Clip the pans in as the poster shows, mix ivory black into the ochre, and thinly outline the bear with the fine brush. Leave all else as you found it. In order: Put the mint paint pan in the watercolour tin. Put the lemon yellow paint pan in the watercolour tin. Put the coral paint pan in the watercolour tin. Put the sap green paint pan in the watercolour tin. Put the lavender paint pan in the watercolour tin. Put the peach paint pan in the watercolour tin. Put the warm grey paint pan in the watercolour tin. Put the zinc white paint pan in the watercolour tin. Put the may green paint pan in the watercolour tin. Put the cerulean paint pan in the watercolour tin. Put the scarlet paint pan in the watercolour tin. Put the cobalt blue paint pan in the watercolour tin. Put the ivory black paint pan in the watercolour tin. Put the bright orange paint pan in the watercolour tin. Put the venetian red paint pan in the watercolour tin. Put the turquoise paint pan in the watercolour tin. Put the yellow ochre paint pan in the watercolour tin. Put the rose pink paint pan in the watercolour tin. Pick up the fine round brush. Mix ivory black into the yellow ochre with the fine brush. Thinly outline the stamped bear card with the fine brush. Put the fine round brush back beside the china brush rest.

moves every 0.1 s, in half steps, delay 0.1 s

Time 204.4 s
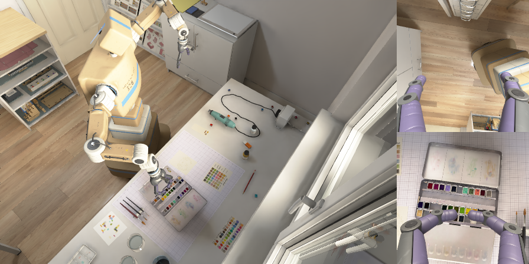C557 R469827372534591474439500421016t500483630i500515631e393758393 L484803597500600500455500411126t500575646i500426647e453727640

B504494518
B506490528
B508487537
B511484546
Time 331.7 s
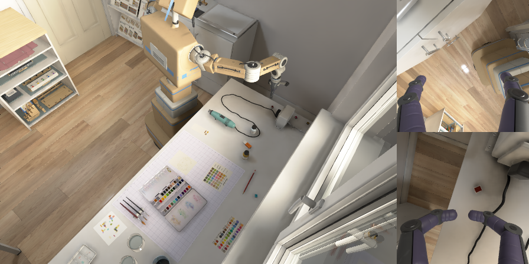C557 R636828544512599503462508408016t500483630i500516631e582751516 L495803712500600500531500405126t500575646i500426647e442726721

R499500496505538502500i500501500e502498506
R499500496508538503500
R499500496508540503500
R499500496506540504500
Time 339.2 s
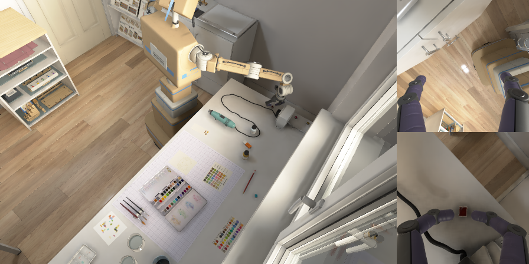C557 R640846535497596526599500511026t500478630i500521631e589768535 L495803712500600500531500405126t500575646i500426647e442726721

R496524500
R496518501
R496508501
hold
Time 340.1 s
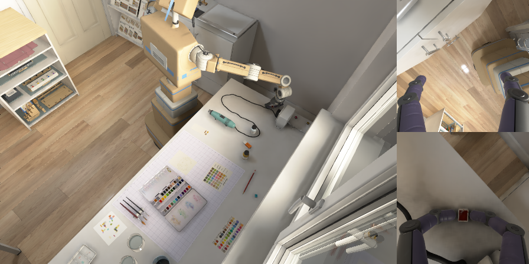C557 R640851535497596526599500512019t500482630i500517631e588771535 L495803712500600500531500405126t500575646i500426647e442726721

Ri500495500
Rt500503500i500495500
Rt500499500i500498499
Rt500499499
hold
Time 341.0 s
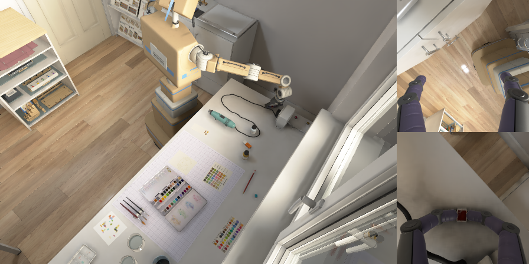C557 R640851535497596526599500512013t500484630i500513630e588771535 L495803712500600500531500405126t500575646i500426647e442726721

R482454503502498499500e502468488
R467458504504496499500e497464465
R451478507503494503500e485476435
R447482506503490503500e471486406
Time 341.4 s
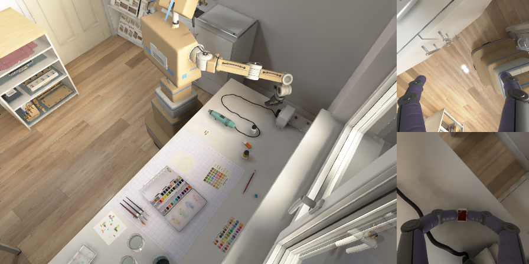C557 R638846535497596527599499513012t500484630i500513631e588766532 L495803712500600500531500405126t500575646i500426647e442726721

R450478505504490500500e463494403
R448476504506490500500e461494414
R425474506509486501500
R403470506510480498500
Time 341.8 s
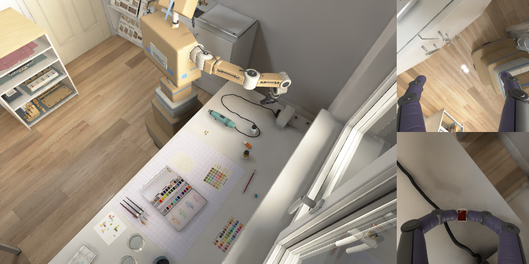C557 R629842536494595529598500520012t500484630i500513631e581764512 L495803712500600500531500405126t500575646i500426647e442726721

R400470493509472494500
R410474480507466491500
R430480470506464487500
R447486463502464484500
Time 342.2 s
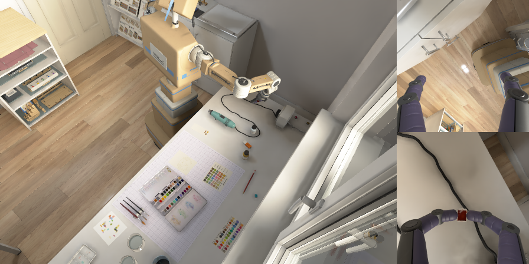C557 R610837535493594533593494537012t500484630i500513631e566761494 L494803712500600500532500405126t500575646i500426647e442726721

R457490457500464483500
R464492452498464484500e457476472
R468494448496466484500e463464483
R469494444493464488500e465458484
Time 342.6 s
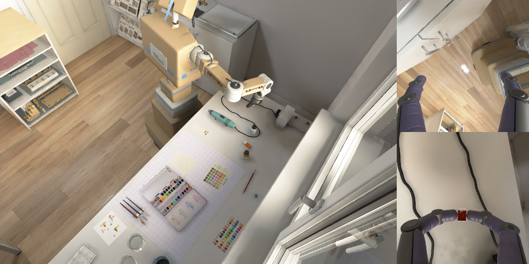C557 R601836526497595531579483559012t500484630i500513631e555758485 L495803712500600500531500405126t500575646i500426647e442726721

R468496435492462490500e472466490
R470498430491462495500e481466495
R468502420489464500500e492470501
R468506414487464505500e506472509
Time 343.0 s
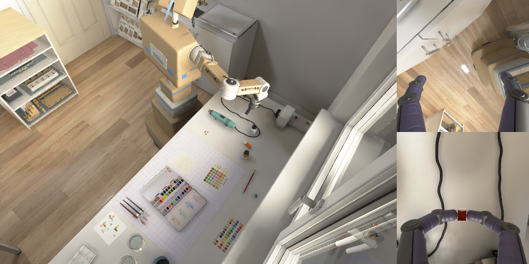C557 R596836513496597525560482578012t500484630i500513631e548750483 L495803712500600500531500405126t500575646i500426647e442726721

R468508409487464510500e516478513
R467508408486464514500e527478519
R470508413489468515500e533482523
R472508419491470514500
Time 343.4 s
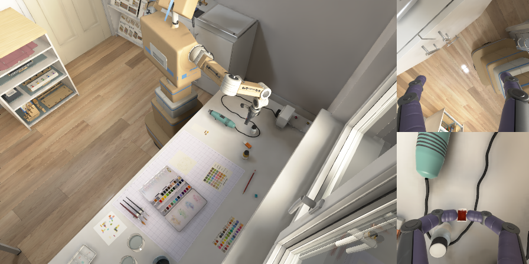C557 R589838494485598515539492592012t500484630i500513631e550744485 L495803712500600500531500405126t500575646i500426647e442726721

R477506436492476512500
R484504455492484507500e520500513
R490502476495490504500e513496510
hold
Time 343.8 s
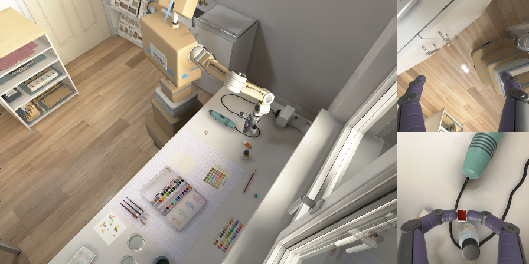C557 R585840480475597507523499597012t500484630i500513631e556744489 L495803712500600500531500405126t500575646i500426647e442726721

hold
hold
hold
hold
R500498500
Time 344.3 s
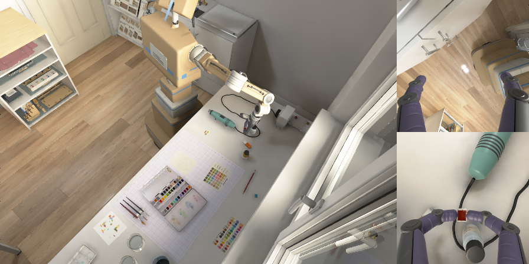C557 R584840479474596505521500598012t500484630i500513631e557743489 L495803712500600500531500405126t500575646i500426647e442726721

hold
hold
hold
hold
B492498492
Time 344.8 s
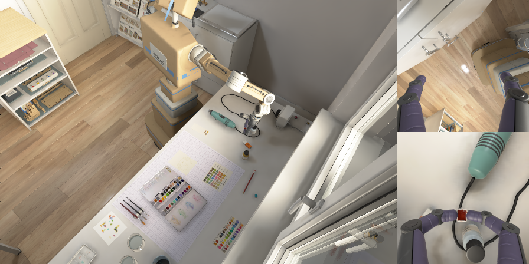C557 R585840479474596505521500598012t500484630i500513631e557744490 L495803712500600500531500405126t500575646i500426647e442726721

B478495477
B462492462
B450491450
B444490443
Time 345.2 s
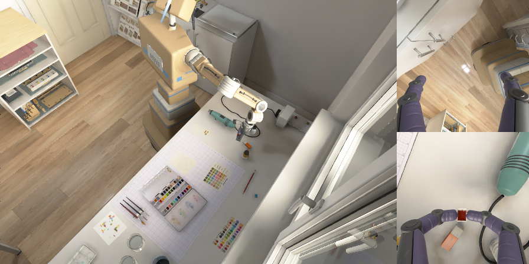C557 R569840463474596507528500596012t500484630i500513631e545743478 L496803702500600500524500403126t500575646i500426647e444726716

B442489441
B446489446
B458491458
B472494471
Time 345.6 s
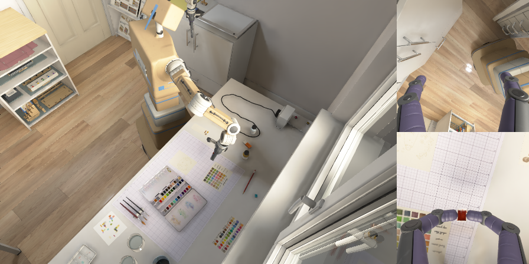C557 R530840431476596512543500590012t500484630i500513631e510743450 L496803679500600500509500400126t500575646i500426647e447726701

B486497485
B490495488
B482488478
B470480464
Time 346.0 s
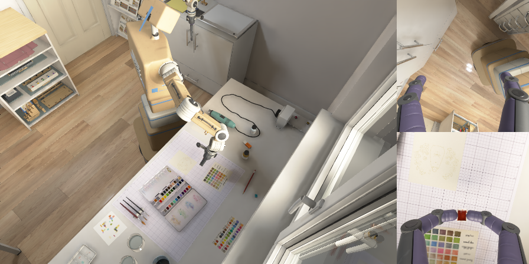C557 R518839423476596512548501588012t500484630i500513631e496744441 L497804672500600500504500400126t500575646i500426647e449726695

B460474453
B455471446
B453470445
B457473449
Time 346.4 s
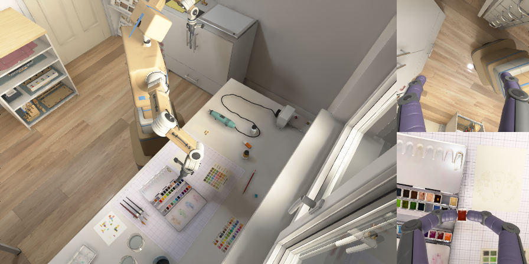C557 R484840396479596516559500580012t500484630i500513631e468743420 L498803646500600500490500401126t500575646i500426647e453726678

B465477458
B475484470
B487491484
hold
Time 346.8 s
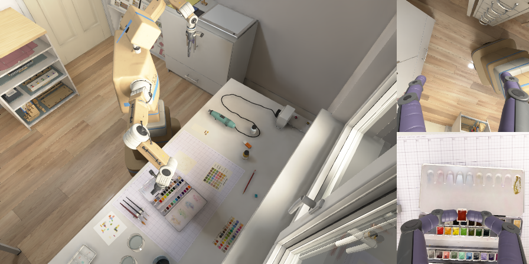C557 R456840380481596518568500574012t500484630i500513631e440743404 L497803627500600500479500402126t500575646i500426647e457726662

hold
hold
hold
hold
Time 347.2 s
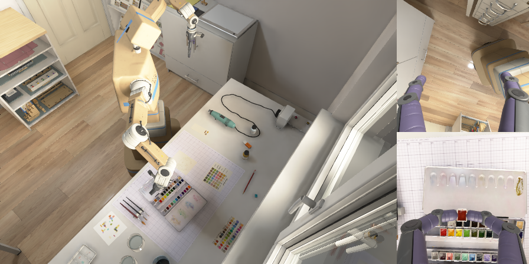C557 R456840380480596518568500573012t500484630i500513631e438744403 L498804627500600500479500402126t500575646i500426647e457726660

hold
hold
hold
hold
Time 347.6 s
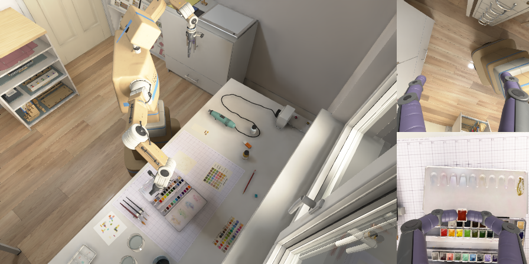C557 R456840380480596518568500573012t500484630i500513631e438744403 L497803627500600500479500402126t500575646i500426647e457726660

hold
R497500486
R496504469
R497510454
R497512449e545538499
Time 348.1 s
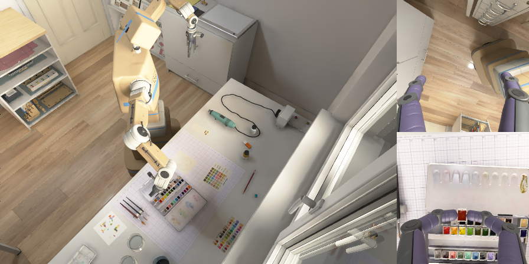C557 R456841377480596518568500573012t500484630i500513631e440746403 L497803627500600500479500402126t500575646i500426647e457726661

R495514461497500499500
R495512476
R496506491
hold
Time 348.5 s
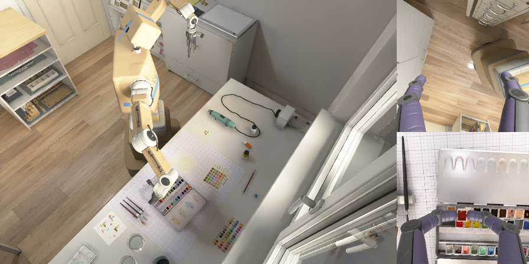C557 R456844369481597518568500573012t500484630i500513631e447752403 L497803627500600500479500402126t500575646i500426647e457726661

hold
hold
hold
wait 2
R495496504
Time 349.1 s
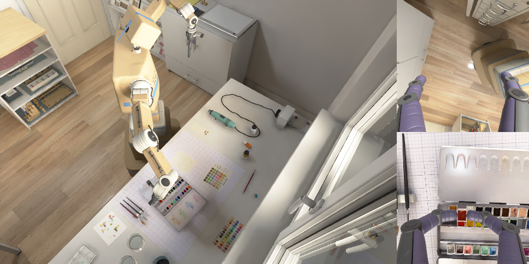C557 R456844368481597517568500573012t500484630i500513631e448753403 L497803627500600500479500402126t500575646i500426647e457726661

hold
R494496502
hold
hold
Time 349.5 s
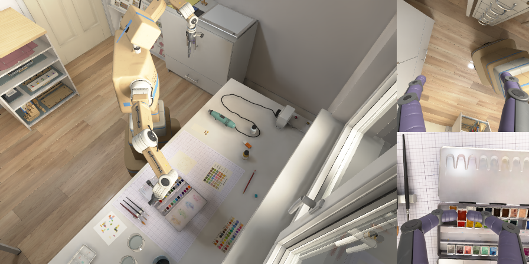C557 R455844368481597517568500573012t500484630i500513631e447753403 L497803627500600500479500402126t500575646i500426647e457726661

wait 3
R496506506
R496514506
R495514504
R496508501
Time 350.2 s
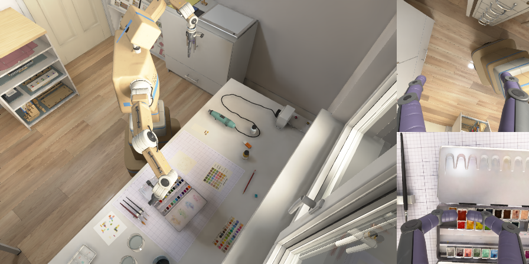C557 R455846369481597517568500573012t500484630i500513631e447754402 L497803627500600500479500402126t500575646i500426647e457726661

hold
hold
hold
Rt500501500i500499500
Rt500499500i500499500
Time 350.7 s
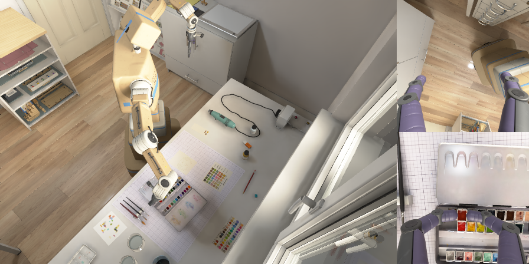C557 R455847368481597517568500573012t500484630i500513631e447755402 L497803627500600500479500402126t500575646i500426647e457726661

Rt500498500i500502500
Rt500497500i500503500
hold
Rt500501500i500503500
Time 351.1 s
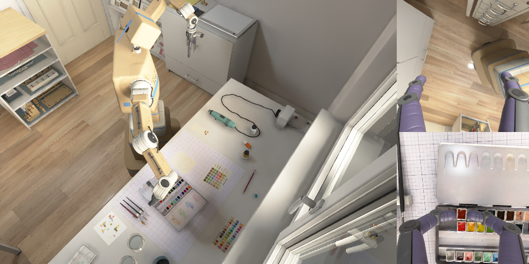C557 R455847368481597517568500573017t500481630i500515631e447755402 L497803627500600500479500402126t500575646i500426647e457726661

Rt500501500
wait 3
R497494503t500502500i500497499
R497490503t500503499i500495498
Rt500505500i500495500
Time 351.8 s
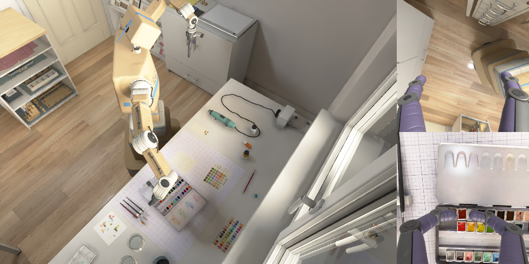C557 R455847368481597517568500573018t500482630i500517631e447755402 L497803627500600500479500402126t500575646i500426647e457726661

R494494500
Rt500503501i500498501
Rt500500499i500497499
Rt500503500i500495500
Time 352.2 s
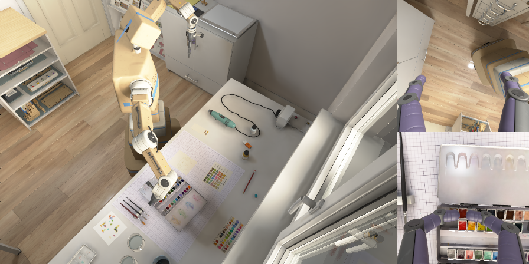C557 R455847368481597517568500573008t500487630i500512631e447754402 L497803627500600500479500402126t500575646i500426647e457726661

Rt500504500i500495500
Ri500496501
Rt500504500i500496500
Rt500504500
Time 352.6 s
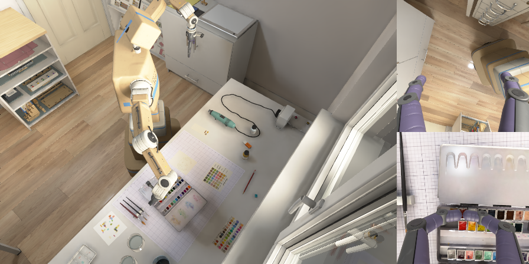C557 R455847368481597517568500573000t500491630i500507631e447754402 L497803627500600500479500402126t500575646i500426647e457726661

R497498503t500504500
R497500503t500501499i500496498
R497502503500508500500t500501498i500495497
R497500503500520500500
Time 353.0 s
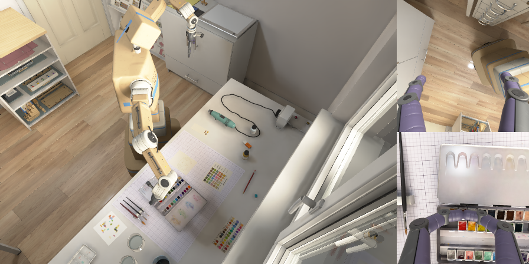C557 R455847368481597517568500573000t500493631i500507632e447755402 L497803627500600500479500402126t500575646i500426647e457726661

R497500503500522500500
R497498503500514500500t500502499
R497498503i500496498
R497500503
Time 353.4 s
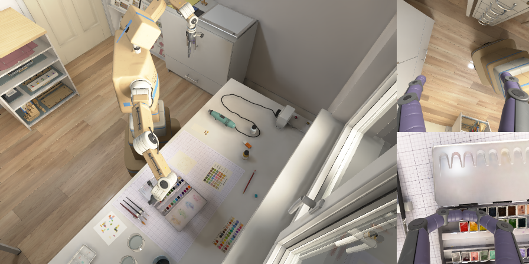C557 R455848368483597520577500564000t500492630i500505631e448757402 L497803627500600500479500402126t500575646i500426647e457726661

R497502503
Rt500501499
Rt500504498i500493496
hold
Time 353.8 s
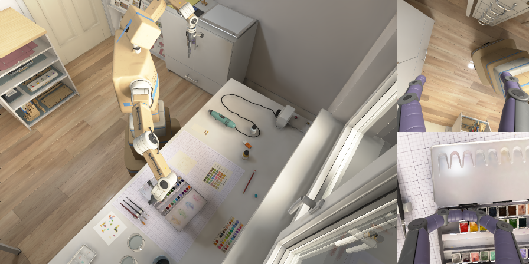C557 R455848368483597520577500564000t500492630i500505630e448757402 L497803627500600500479500402126t500575646i500426647e457726661

hold
R496488501t500503498i500494497
R496480501t500500499i500499499
R497474503t500496500i500505500
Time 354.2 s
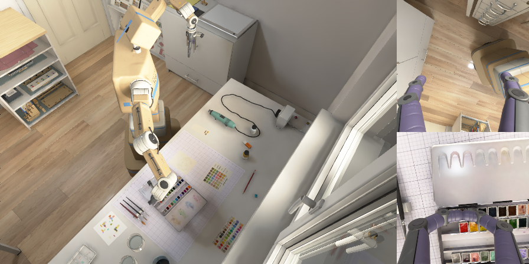C557 R455848368483597520576500564000t500493629i500505630e448757402 L497803627500600500479500402126t500575646i500426647e457726661

R497474503t500495500i500508500e496474501
R497474503t500494501i500508500e496474501
R495474504t500495501i500506501e496480501
R497476503t500496500i500505500e498488501
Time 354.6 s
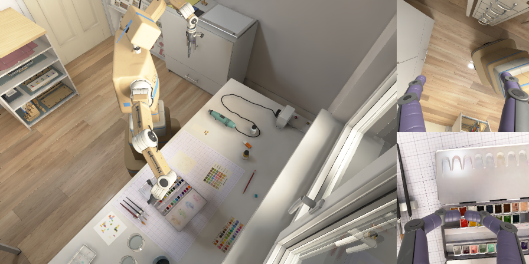C557 R455843368483597520576500564009t500487630i500512630e447751403 L497803627500600500479500402126t500575646i500426647e457726661

R497480503i500503500
R499486503t500499500
hold
hold
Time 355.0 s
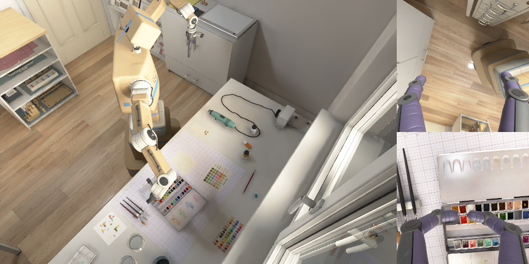C557 R455840368483597520576501564015t500484630i500516630e447750403 L497803627500600500479500402126t500575646i500426647e457726661

hold
B499499503
B497495510
B494489521
B492482534
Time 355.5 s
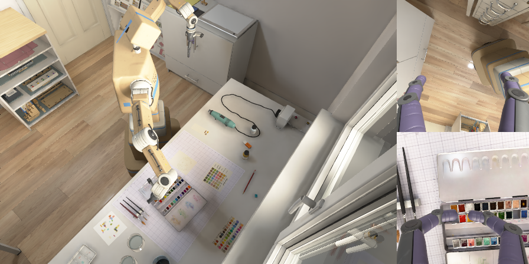C557 R457840368483597519576501565015t500484630i500516631e448750402 L496803627500600500480500402126t500575646i500426647e455726660

B489477545
B486472556
B484467564
B483463572
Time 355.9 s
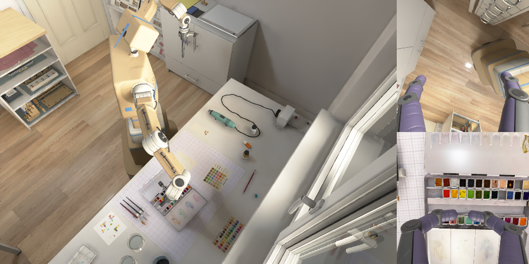C557 R474840365480597517567501574015t500484630i500516631e462750398 L482803626500600500492500400126t500575646i500426647e438726655

B482460576
B482458580
B481457583
B481456585
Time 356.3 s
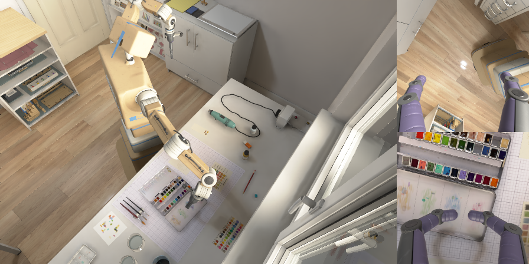C557 R506840364477596513550501586015t500484630i500516631e487750394 L459803622500600500513500401126t500575646i500426647e409726640

B481457582
B482460577
B482462574
B484466566
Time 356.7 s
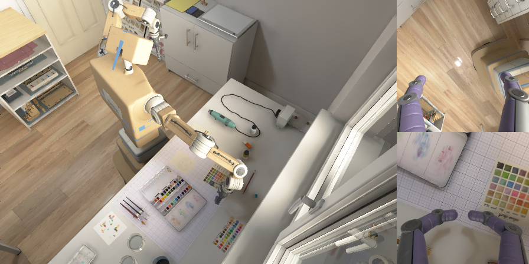C557 R541840372475596507529501596015t500484630i500516631e515750397 L435803611500600500536500407126t500575646i500426647e382726617

B486470558
R496496500 B489476547
B491481537
B494487525
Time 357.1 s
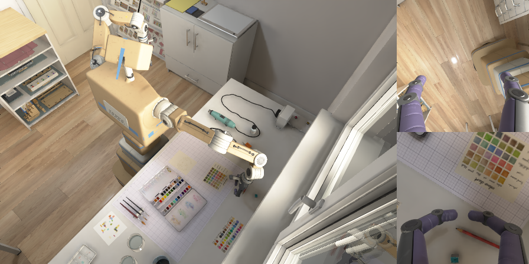C557 R564840382474596503512501599015t500484630i500516631e534750402 L419803600500600500551500414126t500575646i500426647e366726597

B497494513
hold
hold
hold
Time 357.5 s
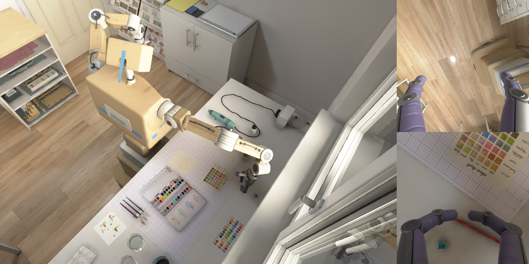C557 R570840386474596501507501600015t500484630i500516631e540750404 L415803597500600500555500417126t500575646i500426647e362726591

hold
R502498495501488497500
R508498493502476495500t500499500i500501500
R513498490502466495500
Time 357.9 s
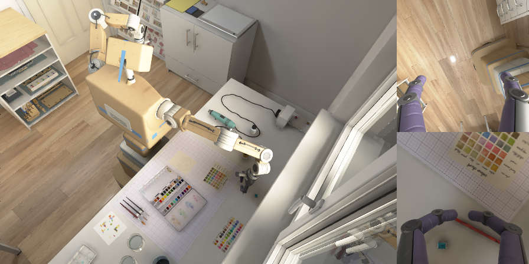C557 R570840385474597501505500600015t500484630i500516631e540750404 L415803597500600500555500417126t500575646i500426647e362726591

R515498490502462495500
R517498489502462495500t500499500i500501500
R517500489502462495500i500501500
R517500489500460496500
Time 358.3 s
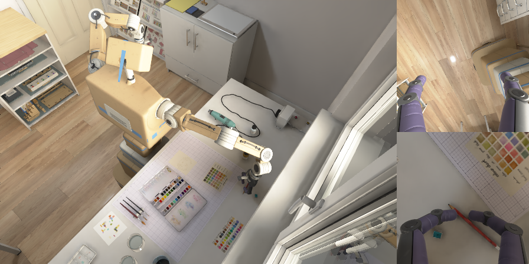C557 R575840383478598496476498597018t500483630i500517631e541749406 L415803597500600500555500417126t500575646i500426647e362726591

R517498489500462496500t500499500i500501500
R517498489500462496500
R517498489500462496500t500499500i500501500
R517500489499460496500
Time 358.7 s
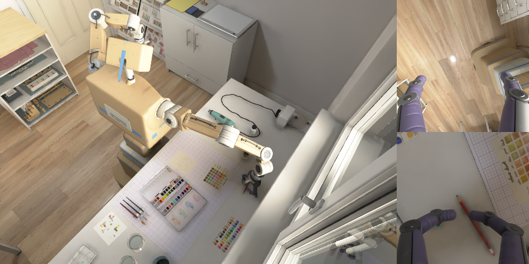C557 R578841381482598492453498588019t500482630i500518631e541748408 L415803597500600500555500417126t500575646i500426647e362726591

R516500487499460496500t500499500i500501500
R515500490499462498500
R515498490499462498500t500499500i500501500
R517500489497460499500
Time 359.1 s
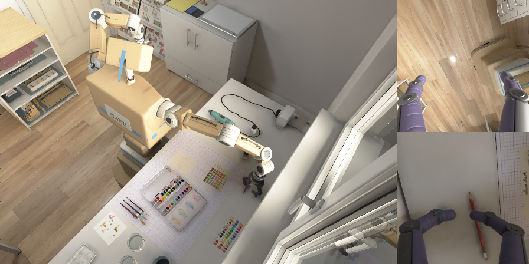C557 R582841378486598487431500572021t500481630i500519631e542748409 L415803597500600500555500417126t500575646i500426647e362726591

R517500489497460499500t500499500i500501500
R517500489497462499500
R516500487496462500500t500499500i500501500
R514502488496462500500
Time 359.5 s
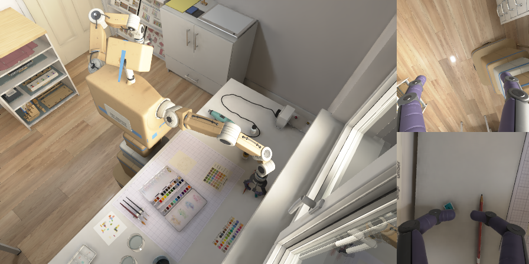C557 R586842376490598482414501550023t500480630i500519631e543748411 L415803597500600500555500417126t500575646i500426647e362726591

R515502490496462501500t500499500i500501500
R513504490496460501500
R513506490494462502500
R508510493494468502500
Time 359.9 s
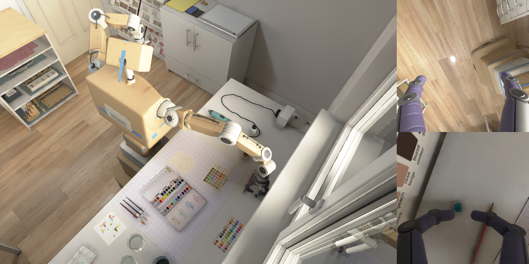C557 R590843374495597478403500525025t500479630i500520631e544749412 L415803597500600500555500417126t500575646i500426647e362726591

R505510496496476501500
R499506498
R497500499499496498500
hold
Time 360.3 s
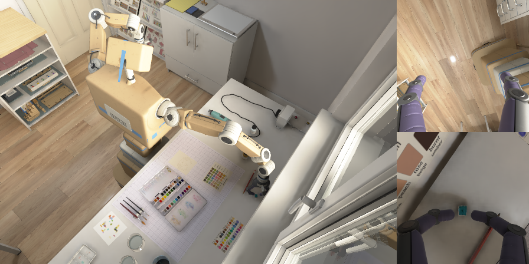C557 R592846372497597474400499507025t500479630i500521631e545751414 L415803597500600500555500417126t500575646i500426647e362726591

hold
R496496500500500500500
hold
R497504499
R497516497
